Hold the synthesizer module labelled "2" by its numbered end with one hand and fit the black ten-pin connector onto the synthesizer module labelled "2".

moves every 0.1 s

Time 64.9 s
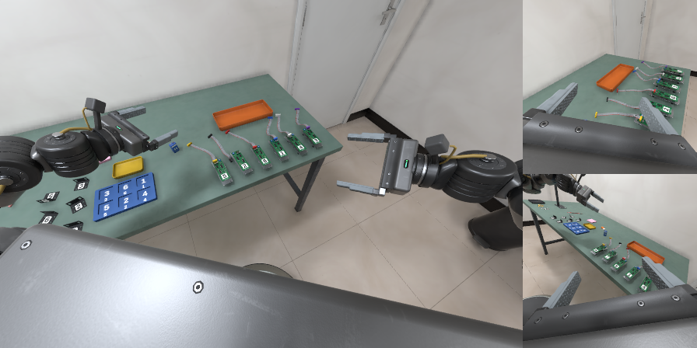C555 R551583317415531543528457586110e645597251 L427584356541529586581531450110e351585258

L500500500500500500497
L507503503499499500500
L517507507497498499491
L523509510495498498500
L524510510495498498500
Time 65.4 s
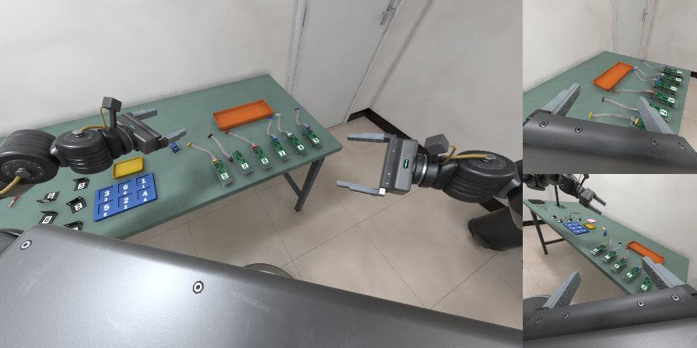C555 R551583317415531543529457586110e645597251 L432587358540532586583528451101e351579266

L521510509495497499500
L520510508495497499500
L521510507495497498494
L524512506493497498500e525518545
L525512506492496498500e530509553
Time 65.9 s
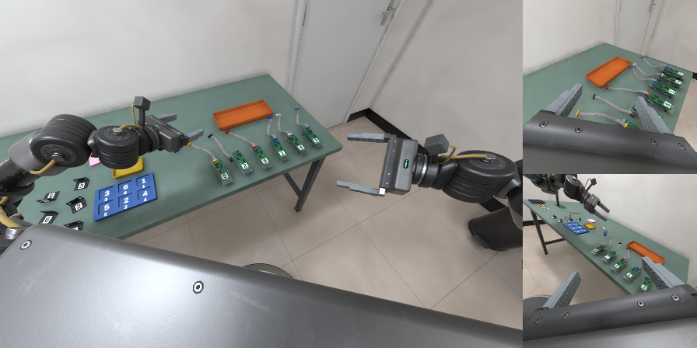C555 R551583317415531543528457586110e645597251 L445593362536540584586520454095e357580286

L524511506491495498494e532499557
L520510504491494498500e532492554
L516508502492494498500e532486549
L515507501493495498500e529475543
L515508502492495498493e524458539
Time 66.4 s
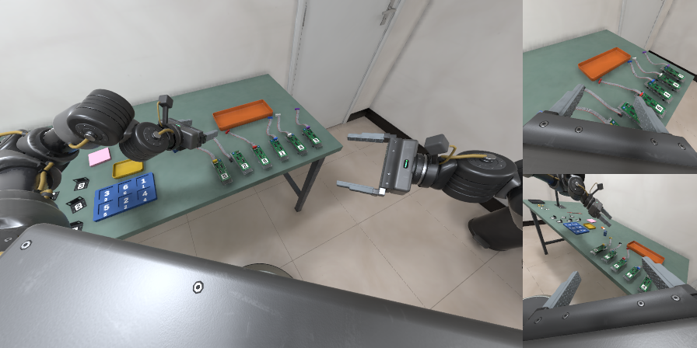C555 R551583317415531543529457586110e645597251 L454597364531549582591511459089e373575311

L515508502492494498500e523444538
L514508500492494498500e527441532
L514508498492494499500e532446530
Re500500500 L515509498491494498494e537450527
L518511497489491498500e550444528
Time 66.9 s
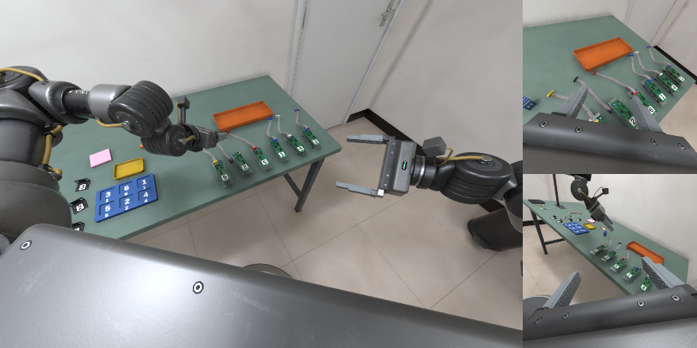C555 R551583317415531543528457586110e645597250 L462602364524560577595501469076e388549328

L518514496487488498494e561443526
L520511495487486498500e564450521
L520514491486485498494e558465515
L520512490486486498500e552472509
L520513489486486498494e547475505
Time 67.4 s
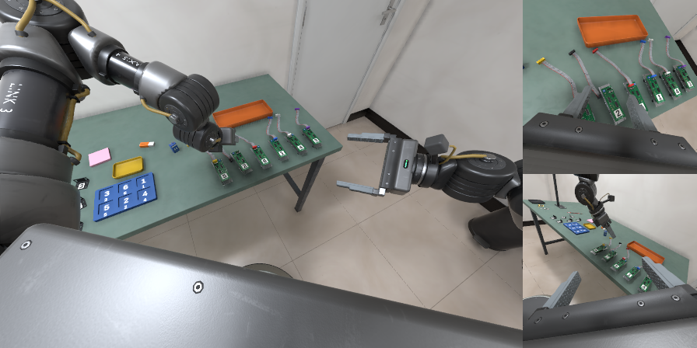C555 R551583317415530543528457586110e645597251 L471608361511574566599493491064e417527337

L519512488487485498500e547477501
L519511487488484499500e547478499
L518510487489484500500e545481497
L516509487489484500500e540483495
L514510486489484500500e536487494
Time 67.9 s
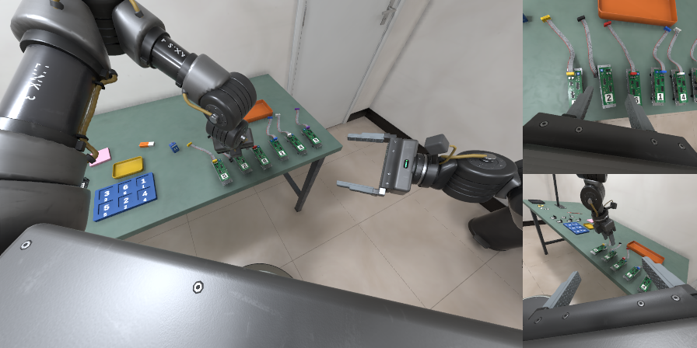C555 R551583317415531543529457586110e645597251 L481614354495587549597493523058e439517337

L514510486490484500497e533490494
L513509487490484501497e526498497
L512510489490485501497e519505500
L510515491491488500500e514512503
L508520494494491500500
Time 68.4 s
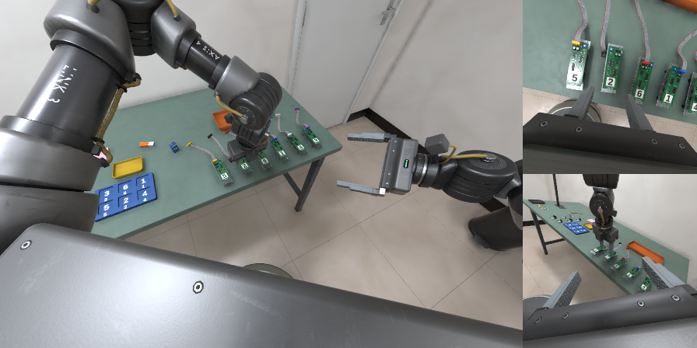C555 R551583317415531543528457586110e645597251 L487619349484593533589499546055e452517336

L503522499
L499520503
L498512504
hold
L500500500
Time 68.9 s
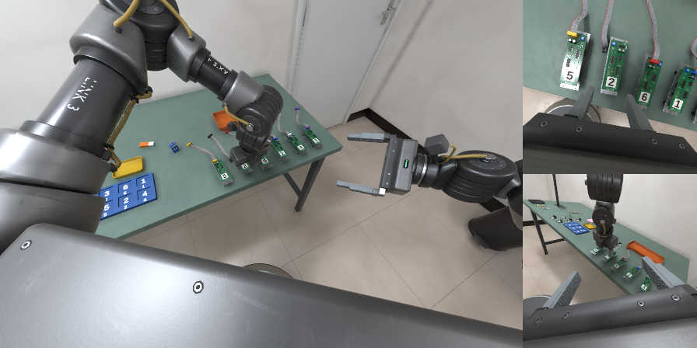C555 R551583317415531543528457586110e645597250 L488627349483594530587500550055e455523338

hold
hold
L498506501
L496513502500501500500
L494521504
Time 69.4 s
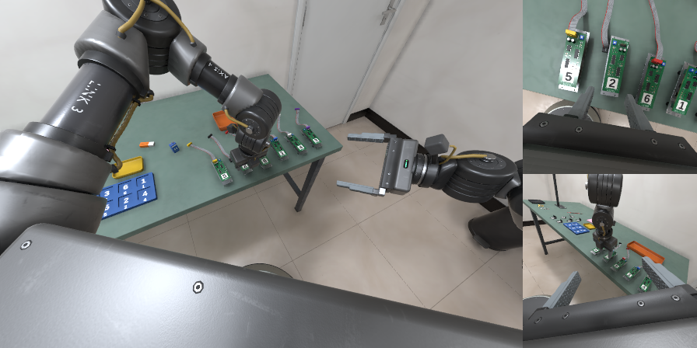C555 R551583317415530543528457586110e645597251 L487629349483594530587500549055e454525338

L493525506500501500500
L494525507
L495522507
L497518505
L497512504
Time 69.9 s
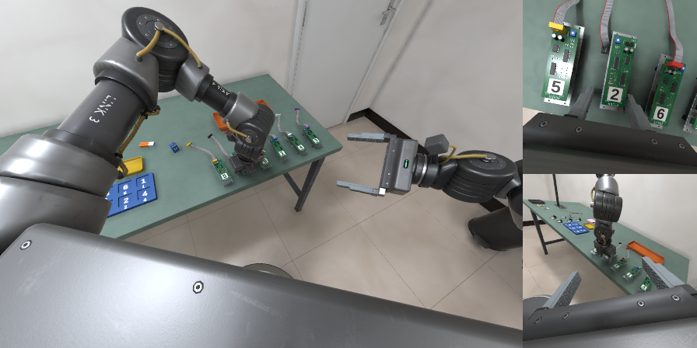C555 R551583317415531543528457586110e645597250 L485641352483594530587500549055e453535341

L498507502
hold
hold
L500499499500500500460
L500499500500500500460
L500500500500500500460
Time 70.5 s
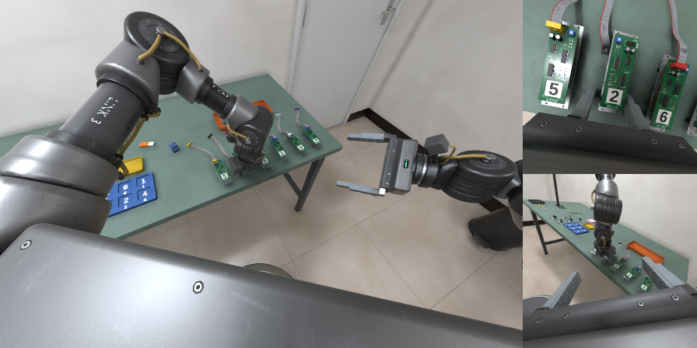C555 R551583317415531543528457586110e645597251 L484643353483594530587500548042e452536341

L500500500500500500460
L500498500500500500490
L500488500500500500490e500488498
L499476499500500500490e497476496
L496465497500499499500
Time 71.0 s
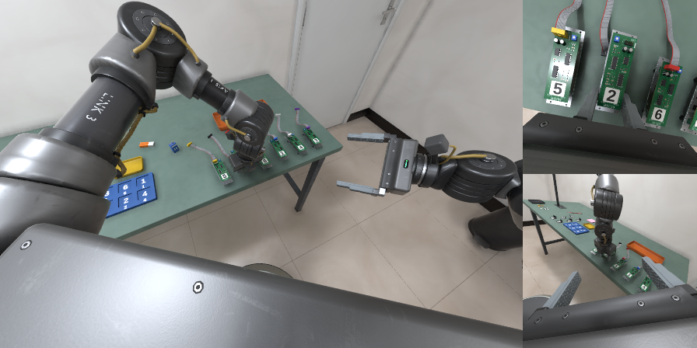C555 R551583317415531543528457586110e645597250 L484638353483594530588500548039e452532340

L490463494500497500500
L477473488499490500500
L464488481499484500500
L456497477499481500500
L454499475499481500500
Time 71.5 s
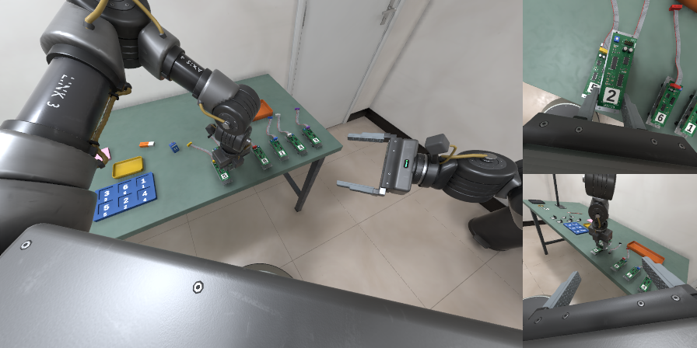C555 R551583317415530543528457586110e645597250 L471627346479594526577500564039e441523339

L454500475500481500500e472497499
L455500475500481501500e474497498
L455501475500480501500e475499497
L458503477500481501500
L468512482500486501500
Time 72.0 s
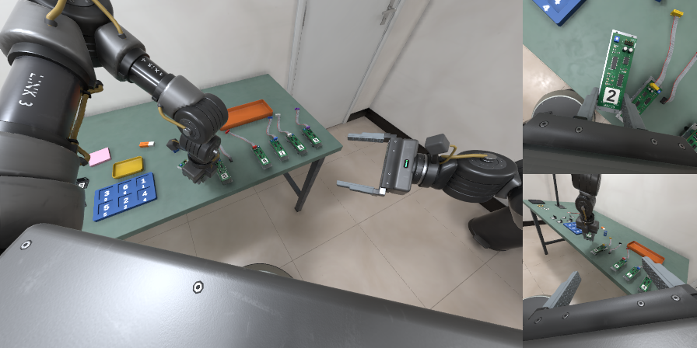C555 R551583317415530543528457586110e645597251 L448628333472594517550499586039e426522338

L480521489500492501500
L490524495
L497521499
L500513500
L500505499
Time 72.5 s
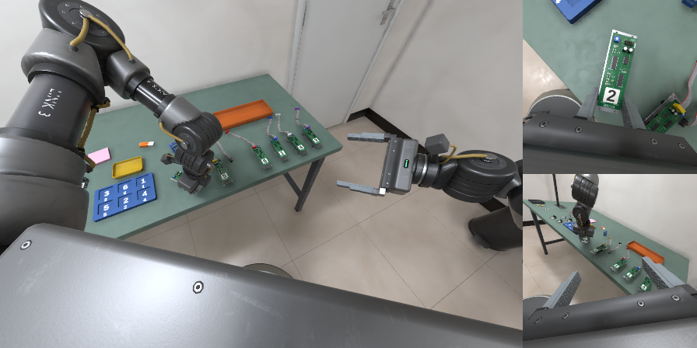C555 R551583317415531543528457586110e645597250 L443638330470594515544500590039e425532340

hold
hold
hold
L500502500
L500505500
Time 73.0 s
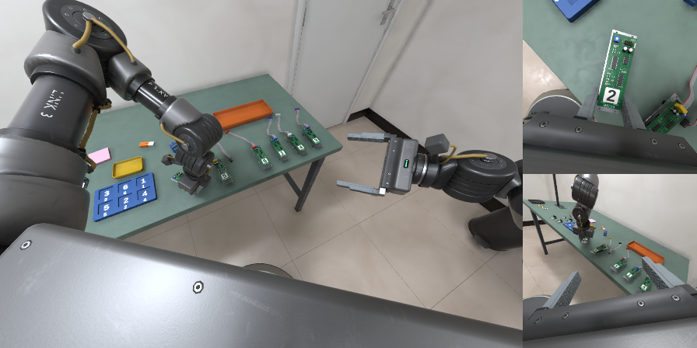C555 R551583317415531543528457586110e645597251 L443638330470594515544500590039e425532340

L500509500
L500511500
L500509500
L500506500500500500517
hold
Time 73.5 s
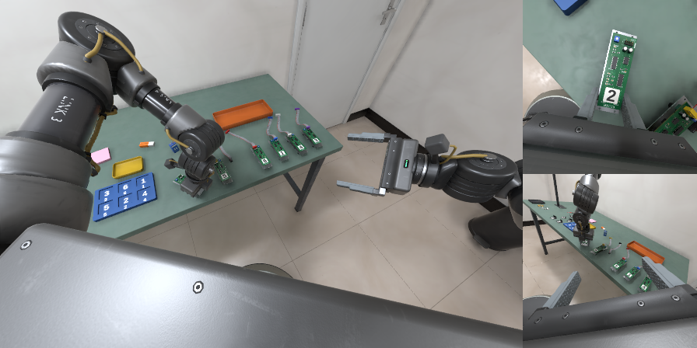C555 R551583317415531543528457586110e645597251 L443643330470594515544500590039e425536341

hold
hold
hold
hold
L500498500
L500487500
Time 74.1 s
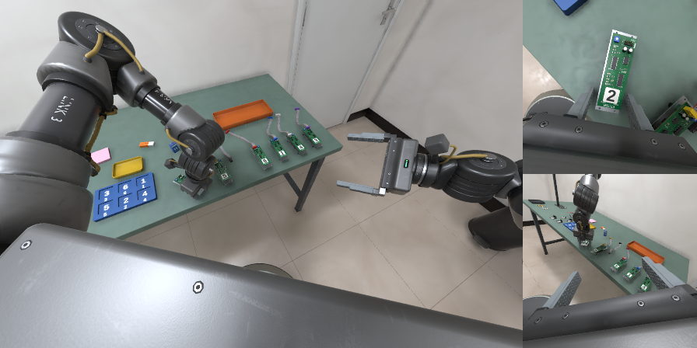C555 R551583317415531543528457586110e645597251 L443642330470594515544500590056e425536341

L501476500
L502468503499502500500e498468492
L504469506498505500500
L506478508496511500500
L507489508494516500500
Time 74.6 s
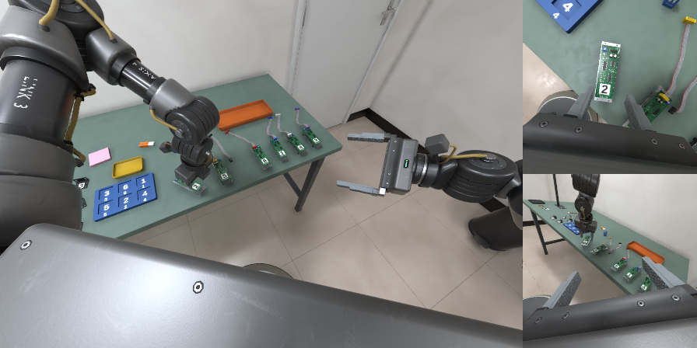C555 R551583317415530543528457586110e645597251 L445629333471595515554503584056e423523338

L507497510493518500500
L508499511493519500500
L509500512494519500500
L509500512494519500497
L508500512494519499497
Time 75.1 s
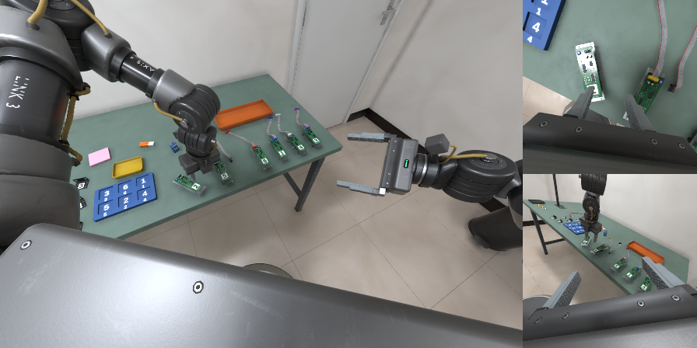C555 R551583317415531543528457586110e645597251 L449628338476596512578512561056e420523337

L508500512494519499500
L509500512494519499500
L510500512495519499494e501498500
L510500512495519499500
L509500512495520499497
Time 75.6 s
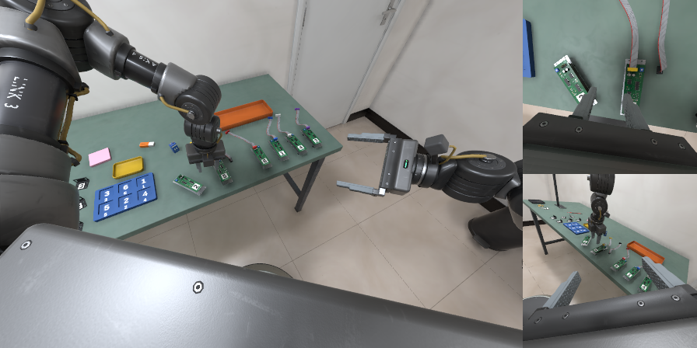C555 R551583317415531543528457586110e645597250 L453629344480598510593515533047e419523337

L508500512495520499500
L508500512495519499497
L509500512495519498500
L510500512496520498496e496508501
L509500512497520498500e496508501
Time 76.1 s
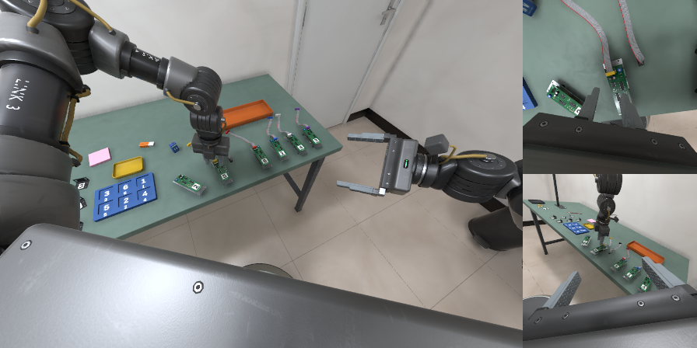C555 R551583317415530543529457586110e645597251 L458628350486599507599514497037e419525337

L508500511497519498497e499505501
L509500512496519498500e501501501
L509500512496520499497
L509500512497520499500
L509500512497520498497
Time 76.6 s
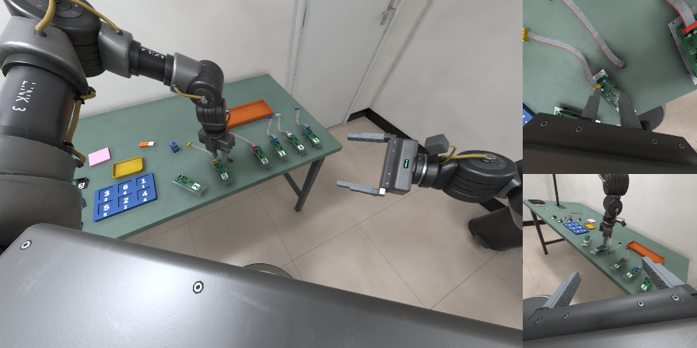C555 R551583317415531543529457586110e645597251 L463629357491599505591510459028e420526338

L509500512497519497500
L509500512497519497500
L509500512498520498500
L509500511498520498500
L509500511498520497500e502506502
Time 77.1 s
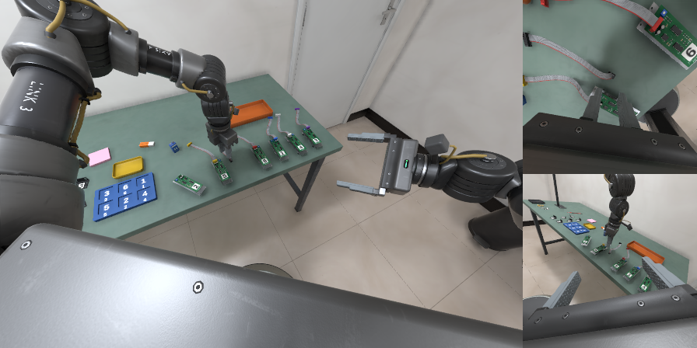C555 R551583317415531543529457586110e645597251 L467629363496600502571504430028e423527338

L508500510498520497500e500508502
L506501509498518497500
L505502507499515498500
L504509506499510499500
L504514505
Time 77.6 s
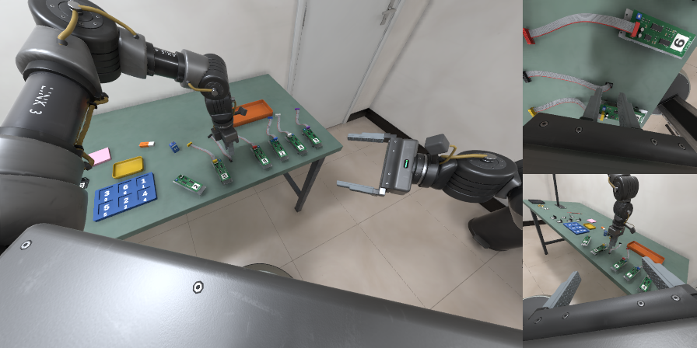C555 R551583317415531543528457586110e645597251 L470631367500600499551500414028e424530340

L502512503
hold
hold
hold
hold
